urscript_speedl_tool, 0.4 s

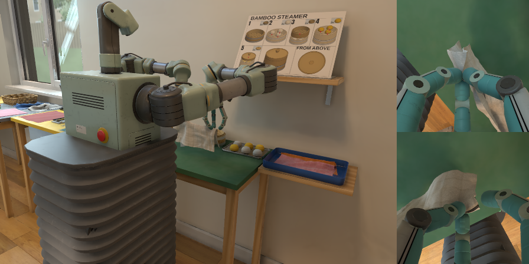R 79 313 1179, 7 100 -1, -5 0 -100, 17, tips 0 -5 146, 28 16 147, -11 6 148. L -84 313 1280, -4 100 7, 54 -3 84, 2, tips 0 8 147, 7 -5 146, -8 -5 146. Base. Camera 484, 1 28 96, 100 -3 0

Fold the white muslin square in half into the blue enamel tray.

speedl(in_tool([0.001, 0.001, 0.000, 0.00, 0.00, 0.00]), a=5) # right
rq_move(251) # right
set_thumb([0.000, 0.000, 0.000]) # right
set_index([0.000, 0.000, 0.000]) # right
set_middle([0.000, 0.000, 0.000]) # right
speedl(in_tool([-0.001, 0.000, 0.000, 0.00, 0.00, 0.00]), a=5) # left
rq_move(255) # left
set_thumb([0.000, 0.000, 0.000]) # left
set_index([0.000, 0.000, 0.000]) # left
set_middle([0.000, 0.000, 0.000]) # left
set_base([0.006, -0.267, -0.003])
